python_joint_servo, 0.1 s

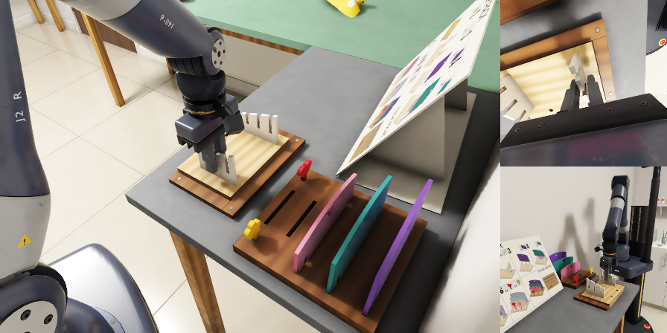R joints -32 33 102 0 45 -78, 393 204 57, 0 0 -100, -94 -34 0, 17. Torso joints 466. Camera 201 -254 516, 36 62 -70, 83 -55 -6
arm.servo_j([-0.550, 0.584, 1.780, -0.003, 0.777, -1.361])
arm.gripper.move(0.017)
torso.move(0.466)

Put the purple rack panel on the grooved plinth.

arm.servo_j([-0.551, 0.569, 1.773, -0.003, 0.799, -1.360])
